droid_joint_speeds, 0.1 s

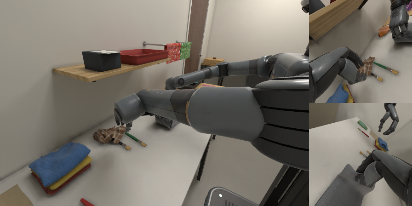R joints 67 39 -71 86 98 -49 -35, 586 27 865, 0 3 -100, 8 100 3, 2, tips 17 29 123, 23 47 124, 6 47 124, -13 48 121. L joints 62 91 -75 106 110 -21 -19, 625 317 960, 21 -15 -97, -79 56 -26, 24, tips 17 -26 124, 25 -67 124, 6 -67 125, -14 -67 121. Torso joints 647. Base. Camera 260 689 1317, 46 -77 -43, -85 -52 2

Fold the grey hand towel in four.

[-0.17, 0.31, 0.19, 0.23, 0.15, 0.01, -0.21, 1.00, 0.000, 0.000, 0.000, 0.000, 0.000, 0.000, 0.000, 0.000, 0.000, 0.000, 0.000, 0.000, 0.00, 0.00, 0.00, 0.00, 0.00, 0.01, 0.00, 0.74, 0.000, 0.000, 0.000, 0.000, 0.000, 0.000, 0.000, 0.000, 0.000, 0.000, 0.000, 0.000, 0.002, 0.000, 0.000, 0.00]
